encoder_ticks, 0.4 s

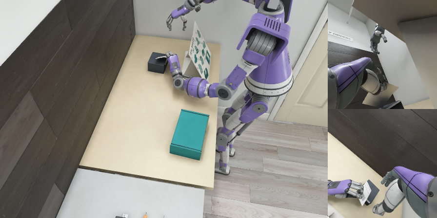R joints 91 40 -77 112 56 -76 52, 489 -63 305, 0 0 -100, 94 34 0, 64, tips 15 8 125, 21 87 126, 4 87 126, -12 87 122. L joints 22 3 -12 64 -44 52 57, 500 -16 131, 57 -76 -31, -27 18 -94, 0, tips 15 -41 123, 21 -51 125, 4 -54 125, -12 -59 121. Torso joints 524. Base. Camera 53 1220 1147, 24 -61 -76, -92 -38 1
3078,2499,1176,3317,2687,1187,2639,64,15,8,125,21,87,126,4,87,126,-12,87,122,2298,2085,1908,2779,1548,2634,2694,0,15,-41,123,21,-51,125,4,-54,125,-12,-59,121,524,0,0,2048

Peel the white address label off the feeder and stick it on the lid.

3080,2500,1177,3318,2687,1186,2639,64,15,7,125,21,87,126,4,86,126,-12,87,122,2301,2086,1916,2779,1554,2652,2681,0,16,-48,121,20,-43,122,4,-51,124,-12,-60,121,524,0,0,2048
